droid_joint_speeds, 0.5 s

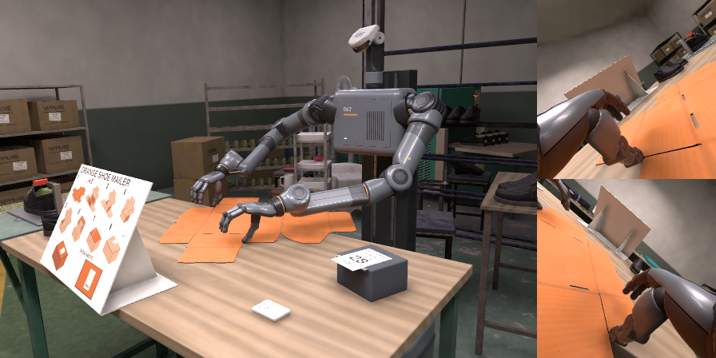R joints -30 68 -1 109 20 -13 46, 497 -490 812, 38 -2 -93, 93 0 38, 64, tips 19 7 124, 27 87 125, 6 87 125, -16 87 121. L joints 38 1 -40 57 -14 -13 42, 720 -118 821, 51 -34 -79, -67 43 -61, 65, tips 17 -6 124, 27 -87 125, 6 -87 125, -16 -87 121. Torso joints 603. Base. Camera 1584 753 1239, -75 -63 -21, -64 77 -4

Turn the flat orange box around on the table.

[-0.53, -0.02, 0.21, 0.40, -0.11, 0.06, -0.05, 0.25, -0.005, 0.006, 0.001, 0.000, 0.000, 0.000, 0.000, 0.000, 0.000, 0.000, 0.000, 0.000, 0.17, -0.18, 0.13, -0.36, -0.11, 0.13, 0.03, 0.29, 0.000, 0.000, 0.000, 0.000, 0.000, 0.000, 0.000, 0.000, 0.000, 0.000, 0.000, 0.000, 0.001, 0.000, 0.000, 0.000]
